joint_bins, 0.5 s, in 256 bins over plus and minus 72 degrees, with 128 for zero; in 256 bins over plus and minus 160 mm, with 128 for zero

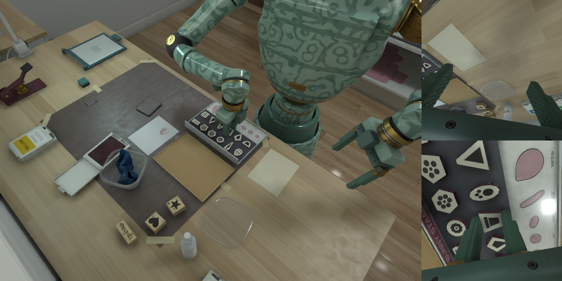R joints 49 37 -63 120 96 -127 40, 383 -146 23, 1 0 -100, -97 25 -1, 26. L joints 81 61 -71 122 108 -85 24, 467 196 177, 21 -36 -91, 86 50 0, 100. Torso joints 271. Base. Camera 951 60 753, -54 -26 -80, -46 89 2

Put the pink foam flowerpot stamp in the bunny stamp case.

128 128 128 128 128 128 128 95 128 128 128 128 128 128 128 232 128 128 128 128
